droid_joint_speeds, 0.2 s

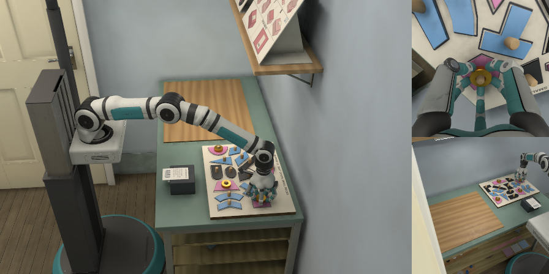R joints 17 71 46 0 63 -23, 755 -209 38, 0 0 -100, 99 11 0, 41, tips 0 -28 146, 27 -8 147, 17 23 147, -16 23 147, -26 -8 147. Torso joints 673. Base. Camera 458 -1508 1353, 4 80 -60, 100 -6 -1

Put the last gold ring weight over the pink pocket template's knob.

[0.00, 0.00, 0.00, 0.00, 0.00, 0.00, 0.72, 0.000, -0.014, 0.000, 0.014, -0.007, 0.002, 0.009, 0.007, 0.001, -0.007, 0.014, 0.001, -0.018, -0.007, 0.001, 0.000, 0.000, 0.000, 0.00]
